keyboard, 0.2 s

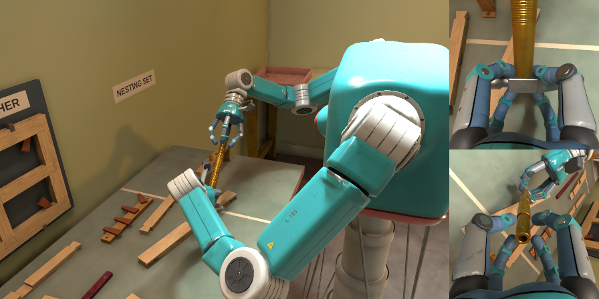R -21 468 972, -26 70 -66, -97 -17 20, 31, tips 0 -22 123, 22 0 123, 0 23 123, -22 0 123. L -71 599 839, 16 72 68, 86 -44 27, 28, tips 0 21 122, 22 0 121, 0 -21 121, -21 0 121. Base. Camera 1482, -2 45 89, 100 4 0

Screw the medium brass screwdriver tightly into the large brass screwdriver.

R> s1 i6 q16 j16 L> x15
